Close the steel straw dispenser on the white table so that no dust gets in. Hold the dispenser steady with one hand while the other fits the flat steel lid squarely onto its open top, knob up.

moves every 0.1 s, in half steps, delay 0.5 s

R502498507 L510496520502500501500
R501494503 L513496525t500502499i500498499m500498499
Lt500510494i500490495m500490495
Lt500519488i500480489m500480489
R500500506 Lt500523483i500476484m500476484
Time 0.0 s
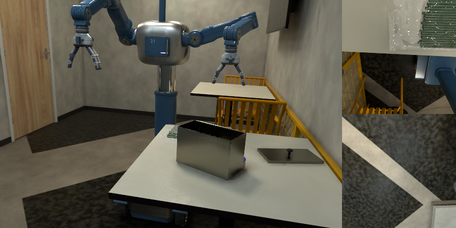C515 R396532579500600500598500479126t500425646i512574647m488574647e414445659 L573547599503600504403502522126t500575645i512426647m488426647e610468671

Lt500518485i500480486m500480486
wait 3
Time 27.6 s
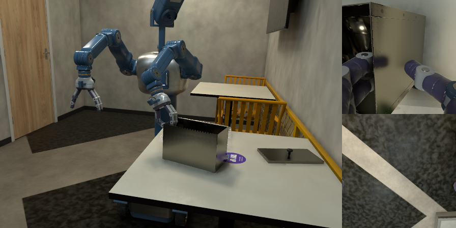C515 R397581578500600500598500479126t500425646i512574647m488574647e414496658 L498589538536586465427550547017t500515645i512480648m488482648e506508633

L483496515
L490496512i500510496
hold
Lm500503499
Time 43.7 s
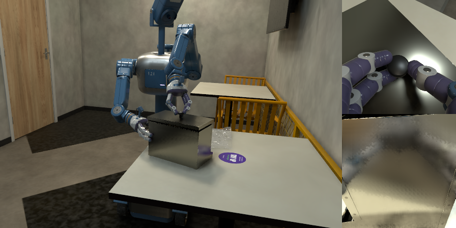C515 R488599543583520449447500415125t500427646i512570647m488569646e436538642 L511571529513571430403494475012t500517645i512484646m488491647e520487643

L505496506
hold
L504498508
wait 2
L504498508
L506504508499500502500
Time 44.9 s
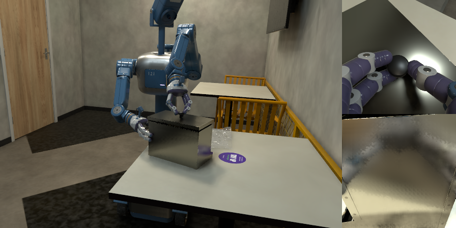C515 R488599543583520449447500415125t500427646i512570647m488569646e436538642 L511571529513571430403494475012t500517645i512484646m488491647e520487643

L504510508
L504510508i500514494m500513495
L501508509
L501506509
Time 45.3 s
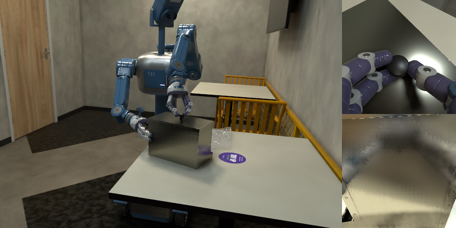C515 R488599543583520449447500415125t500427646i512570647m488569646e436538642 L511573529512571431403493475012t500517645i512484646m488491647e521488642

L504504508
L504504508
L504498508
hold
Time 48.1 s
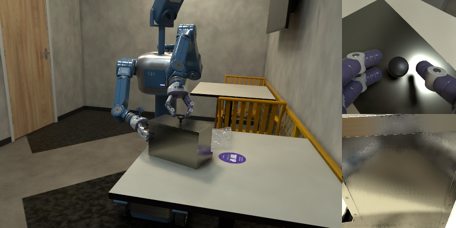C515 R488599543583520448447500415126t500417641i512582642m488582642e436537642 L512573529512571430403493476038t500528646i512473646m488473646e521488642

R446470539 L497438529
R459476531 L497452522
R477484520500500500500 L498472514
hold
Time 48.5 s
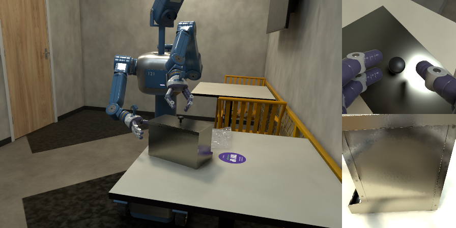C515 R479598548583520448447500415126t500417641i512582642m488582642e432530643 L511564533512571430403493475038t500528646i512473646m488473646e521482648

hold
hold
hold
hold
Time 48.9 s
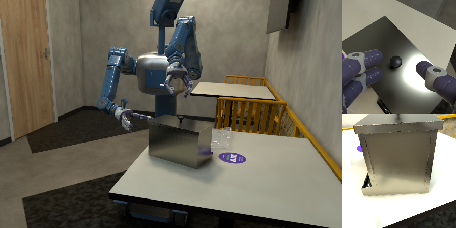C515 R467592556583520448447500415126t500417641i512582642m488582642e426520645 L510551538512571430403493475038t500528646i512473646m488473646e520476657

hold
hold
hold
hold
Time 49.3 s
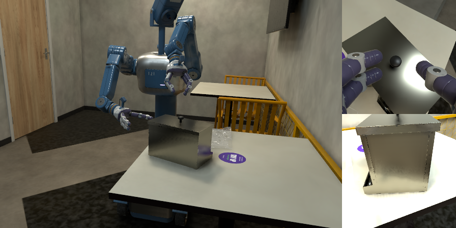C515 R466592557583520448447500415126t500417641i512582642m488582642e425518645 L510550539512571430403493475038t500528646i512473646m488473646e520476657

hold
hold
hold
hold
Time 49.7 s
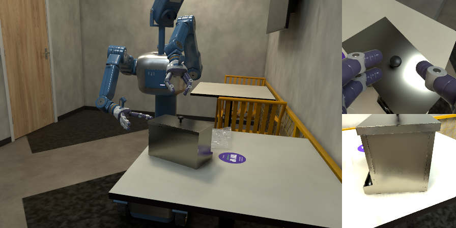C515 R466592557583520448447500415126t500417641i512582642m488582642e425518645 L510550539512571430403493475038t500528646i512473646m488473646e520476657

hold
hold
hold
hold
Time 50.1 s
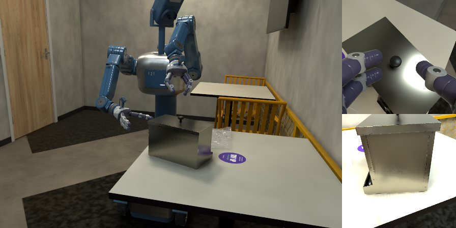C515 R466592557583520448447500415126t500417641i512582642m488582642e425518645 L510550539512571430403493475038t500528646i512473646m488473646e520476657

done
